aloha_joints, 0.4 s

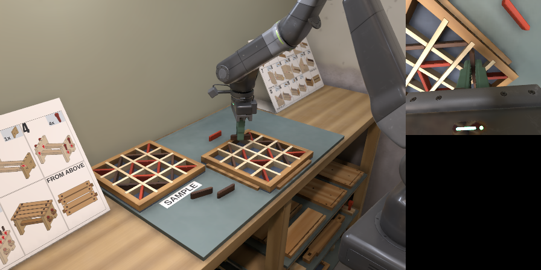R joints -9 43 83 0 54 -44, 584 14 59, 0 1 -100, 79 -61 0, 7. Torso joints 487. Base. Camera -85 767 575, 66 -59 -46, -67 -74 -1
[-0.149, 0.750, 1.450, 0.007, 0.937, -0.765, 0.06, 0.487, 0.000, 0.000, 0.000]

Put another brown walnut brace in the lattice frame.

[-0.149, 0.753, 1.453, 0.010, 0.933, -0.752, 0.00, 0.487, 0.000, 0.000, 0.000]
